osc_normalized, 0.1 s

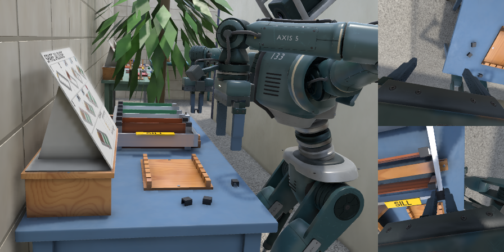R 286 -281 160, 0 2 -100, -100 -8 -1, 18. L 338 362 224, 0 1 -100, 0 -100 -1, 110. Base. Camera 550 1095 417, -17 -96 -22, -99 16 5

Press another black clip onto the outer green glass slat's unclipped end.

[0.012, -0.182, -0.007, 0.001, -0.007, -0.169, 0.99, 0.000, 0.000, 0.000, 0.000, 0.000, 0.000, -1.00, 0.000, 0.000, 0.000]
